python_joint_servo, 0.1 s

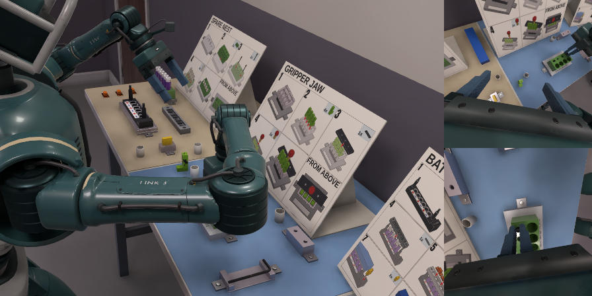R joints 93 31 -92 102 -88 89 157, 443 -96 62, 1 0 -100, -100 -7 -1, 9. L joints 66 68 -35 124 -87 85 13, 430 232 219, 47 -40 -79, -65 -76 0, 110. Torso joints 365. Base. Camera 39 -939 692, 36 81 -46, 92 -40 3
right.servo_j([1.630, 0.549, -1.606, 1.788, -1.529, 1.548, 2.737])
right.gripper.move(0.009)
left.servo_j([1.149, 1.189, -0.607, 2.171, -1.525, 1.477, 0.220])
left.gripper.move(0.110)
torso.move(0.365)
base.move(0.000, 0.000, 0.000)

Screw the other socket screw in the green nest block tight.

right.servo_j([1.632, 0.549, -1.605, 1.789, -1.528, 1.551, 2.878])
right.gripper.move(0.000)
left.servo_j([1.149, 1.189, -0.606, 2.172, -1.524, 1.477, 0.220])
